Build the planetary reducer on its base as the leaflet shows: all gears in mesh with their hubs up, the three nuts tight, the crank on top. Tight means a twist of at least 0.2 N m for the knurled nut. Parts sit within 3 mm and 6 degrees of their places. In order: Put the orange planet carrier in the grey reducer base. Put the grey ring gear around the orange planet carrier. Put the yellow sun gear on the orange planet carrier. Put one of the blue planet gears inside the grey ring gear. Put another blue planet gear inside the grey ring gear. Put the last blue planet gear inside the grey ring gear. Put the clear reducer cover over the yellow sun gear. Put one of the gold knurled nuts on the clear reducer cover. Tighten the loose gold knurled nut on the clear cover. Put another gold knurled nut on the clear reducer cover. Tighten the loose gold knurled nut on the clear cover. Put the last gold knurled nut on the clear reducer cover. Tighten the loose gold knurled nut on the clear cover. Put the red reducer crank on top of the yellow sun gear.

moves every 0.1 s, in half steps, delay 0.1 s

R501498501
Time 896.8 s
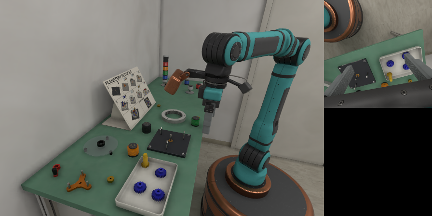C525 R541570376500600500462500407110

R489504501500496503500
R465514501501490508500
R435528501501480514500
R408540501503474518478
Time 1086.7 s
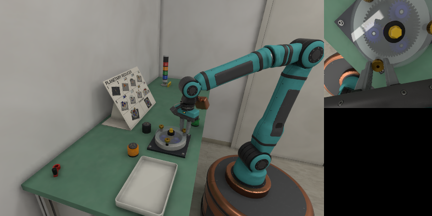C525 R533618438500600500431499573024

R501496499500544500500
hold
hold
hold
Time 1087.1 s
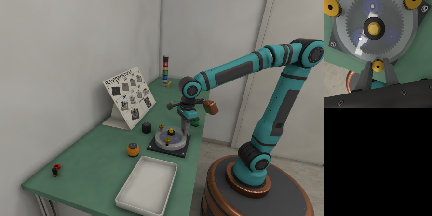C525 R533618438500600500464500593024

R501496499500500500510
R501496499500500500508
hold
hold
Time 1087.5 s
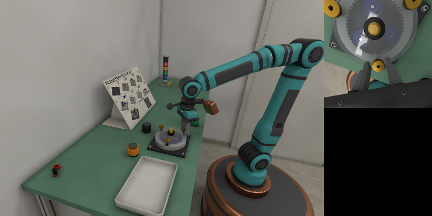C525 R533618437500600500465500594032

R501498501500492500500
R501498501500454500500
R501498501500408500500
R501498501500378500500
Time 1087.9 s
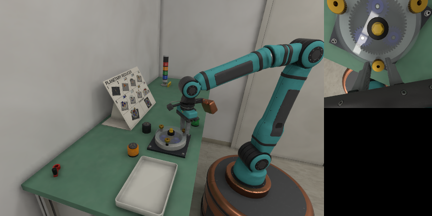C525 R533618437500600500451500587032

R503498500500368500500
R503498500500366500500
R503498500500364500500
R503498500500364500500
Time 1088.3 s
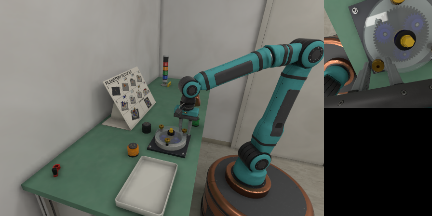C525 R533618437500600500403500524032

R503498500500364500500
R501496499499366501500
R500496500499366501500
R501498501499366501500
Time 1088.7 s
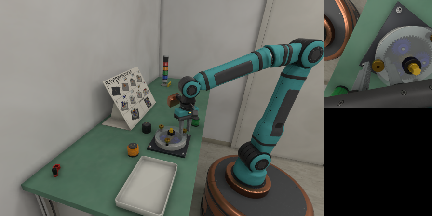C525 R533618437501600500412501453032

R501498501500364500500
R503498500500364500500
R503498500499364501500
R503498500499366501500
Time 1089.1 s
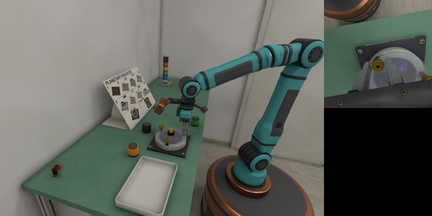C525 R533617437501600501487501401032

R501498501499366501500
R501498501500366500500
R501498501500366500500
R503498500499366499500
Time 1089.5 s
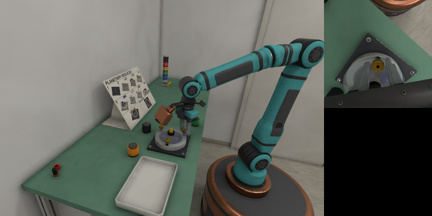C525 R533618437500600501564501423032

R503498500499364499500
R501498501499364499500
R500498500500364500500
R500498500500366500500
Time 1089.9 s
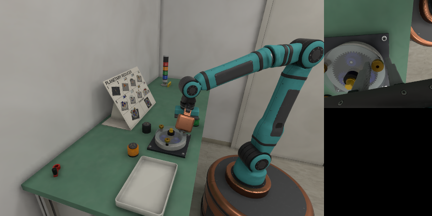C525 R533618438500600500600500497032

R501498499500366500500
R503498500500366497500
R503498500500366497500
R501498501501364499500
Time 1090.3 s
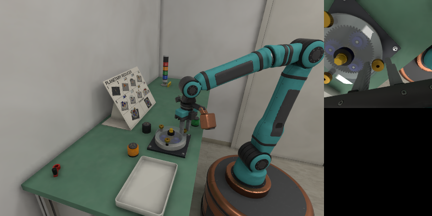C525 R533618437500600500569500572032

R501498501500372500500
R503498500500412500500
R501498499500456500500
hold
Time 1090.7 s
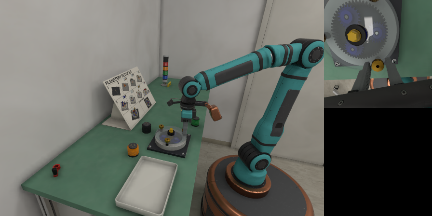C525 R533618438500600500508500600032

hold
hold
R501498501500502500468
hold
hold
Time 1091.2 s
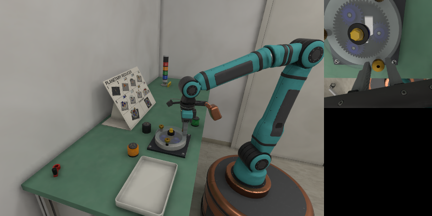C525 R533618437500600500506500600032

hold
R503496500500508500500
R503496500500546500500
R503496500500590500500
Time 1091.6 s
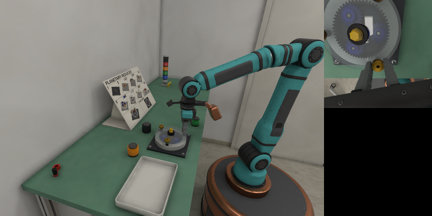C525 R533618437500600500507500600024

R503496500500620500500
R503496500500632500500
R503496500500634500500
R503496500500636500500
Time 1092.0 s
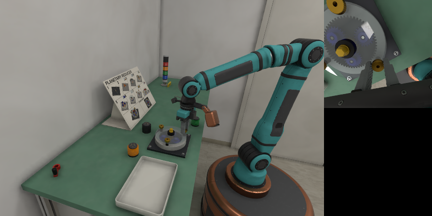C525 R533618437500600500565500576024

R503496500500636500500
R503496500500634500500
R503496500500634500500
R503496500500634500500
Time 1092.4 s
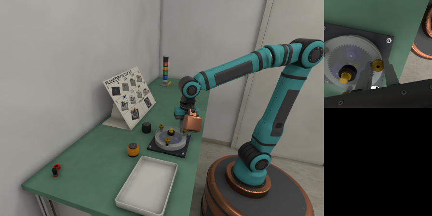C525 R533618437500600500599500512024

R503496500500636500500
R503496500500636500500
R503496500500636500500
R503496500500634500500
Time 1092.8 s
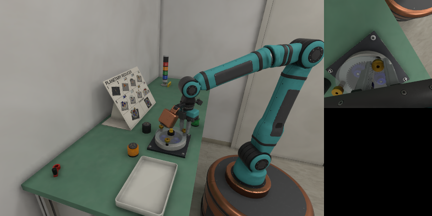C525 R533618437500600500576500435024

R503496500500634500500
R503496500500634500500
R503496500501636499500
R503496500501636499500
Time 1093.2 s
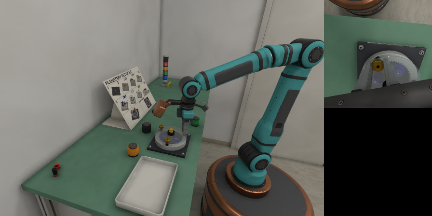C525 R533618437500600500492500400024

R503496500500636500500
R503496500500634500500
R503496500500634500500
R503496500501634499500
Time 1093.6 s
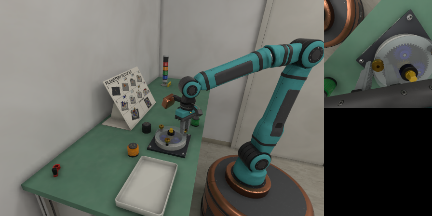C525 R533618437500600500420500440024

R503496500500636500500
R503496500500636500500
R503496500500634500500
R503496500500634500500
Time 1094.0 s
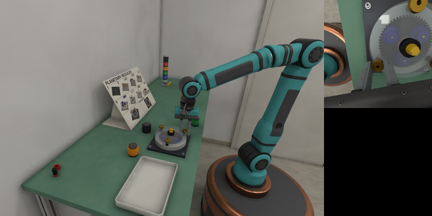C525 R533618437500600500402500519024

R503496500500634500500
R503496500500628500500
R503496500500590500500
hold
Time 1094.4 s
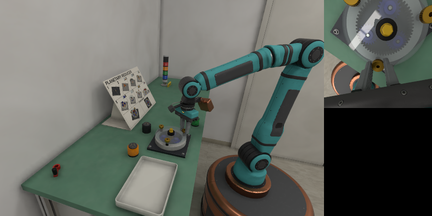C525 R533618437500600500447500585024

hold
hold
hold
R503496500500500500510
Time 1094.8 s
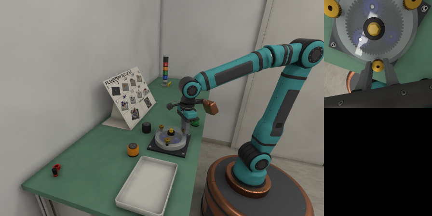C525 R533618437500600500465500594024

R503496500500500500508
hold
hold
R500498500500492500500
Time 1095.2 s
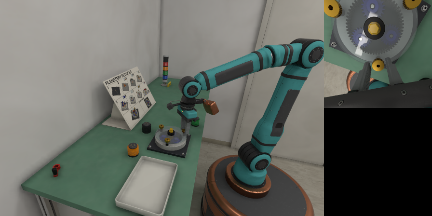C525 R533618437500600500465500594032

R501498501500452500500
R501498501500408500500
R503498500500378500500
R501498499500368500500
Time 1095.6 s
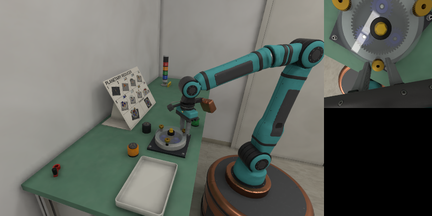C525 R533618437500600500450500587032

R501498499500366500500
R503498500500364500500
R503496500500364500500
R503496500500364500500
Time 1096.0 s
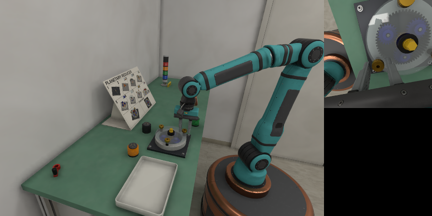C525 R533618437500600500403500524032

R501498501499366501500
R501498501499366501500
R501498501499366501500
R503498500500364503500
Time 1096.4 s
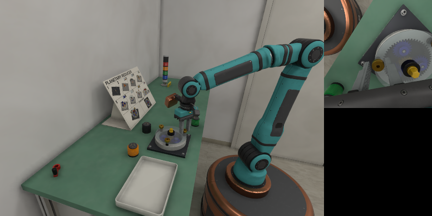C525 R533618438501600500424500436032

R503498500499364501500
R503498500500366500500
R500498500500366500500
R500498500500366500500
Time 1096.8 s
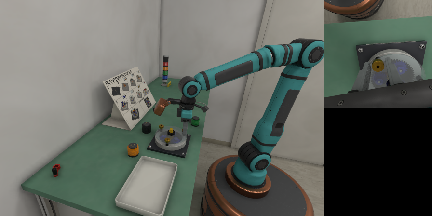C525 R533617437500600500497500400032

R501498501499366501500
R501498501497366500500
R503498500499364499500
R503498500500364500500
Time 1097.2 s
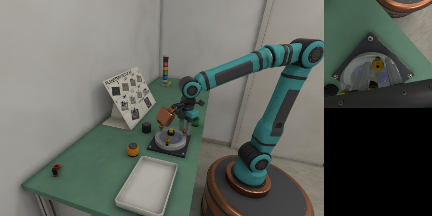C525 R533618437500600501564501423032

R503498500500364500500
R501496501500366500500
R501498501499366499500
R500498500500366497500
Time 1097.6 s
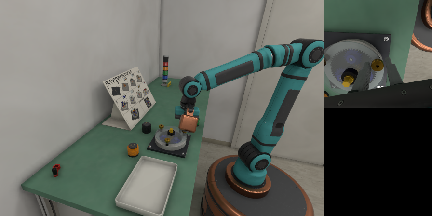C525 R533617437499600500600501507032

R501498499501366499500
R501498499500364500500
R503498500500364500500
R501498501500372500500
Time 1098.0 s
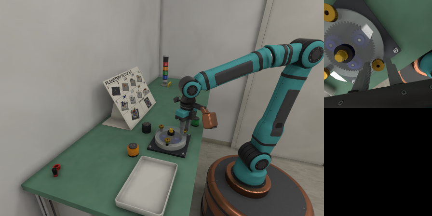C525 R533617437500600500562500579032

R501498501501412499500
R503498500501456499500
hold
hold
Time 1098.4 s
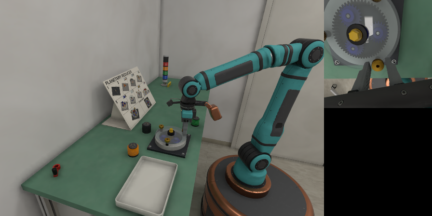C525 R533618438500600500507500600032

hold
R500498500500502500468
hold
hold
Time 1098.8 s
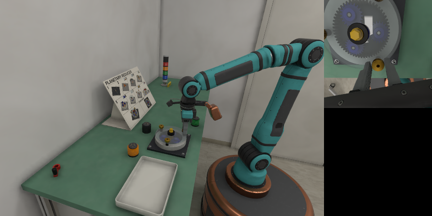C525 R533618437500600500506500600024

hold
R501498501499506501500
R501498501499544501500
R501498501500588500500
R500498500500618500500
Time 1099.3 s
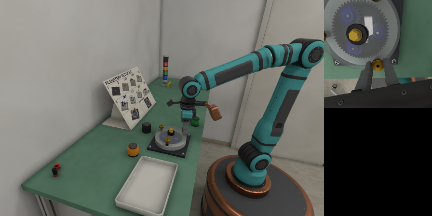C525 R533618437500600500514500599024

R500498500500628500500
R501498501501630501500
R501498501501630501500
R501498501501632501500
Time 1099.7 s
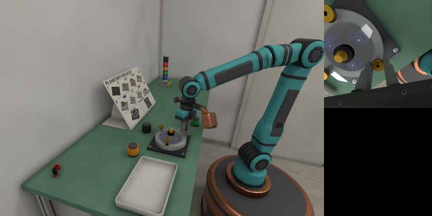C525 R533618437500600500571500571024

R501498501500632500500
R501498501500632500500
R501498501501630501500
R501498501501630501500
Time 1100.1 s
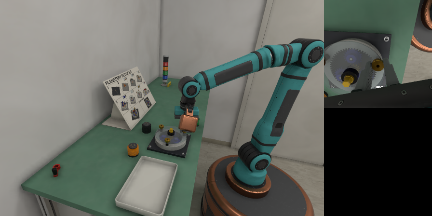C525 R533618437500600500600500498024

R503496500501630501500
R503496500501630501500
R503496500501630501500
R504496501501630501500
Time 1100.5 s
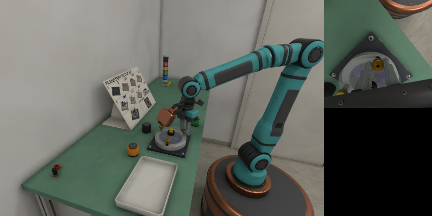C525 R533618437500600500560500420024

R504496501501630501500
R503496500501630501500
R503496500501630499500
R503496500501630499500
